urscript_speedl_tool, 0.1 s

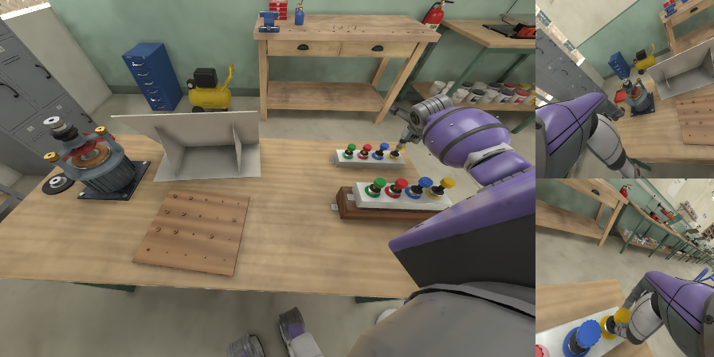R 505 468 505, 0 100 0, 78 0 62, 11, tips 15 29 124, 16 66 125, 7 45 62, -10 43 56. L -456 137 8, 0 100 0, 41 0 -91, 96, tips 15 12 123, 21 -106 124, 4 -106 125, -12 -107 122. Base. Head -24 53. Camera 566, 0 80 60, 100 0 0

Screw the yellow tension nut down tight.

speedl(in_tool([0.000, 0.000, 0.000, 0.00, 0.00, 0.15]), a=5) # right
rq_move(255) # right
set_thumb([0.000, 0.000, 0.000]) # right
set_index([0.000, 0.000, 0.000]) # right
set_middle([0.000, 0.000, 0.000]) # right
set_ring([0.000, 0.000, 0.000]) # right
speedl(in_tool([0.000, 0.000, 0.000, 0.00, 0.00, 0.00]), a=5) # left
rq_move(0) # left
set_thumb([0.000, 0.000, 0.000]) # left
set_index([0.000, 0.000, 0.000]) # left
set_middle([0.000, 0.000, 0.000]) # left
set_ring([0.000, 0.000, 0.000]) # left
set_base([0.000, 0.000, 0.00])
set_head([0.00, 0.00])
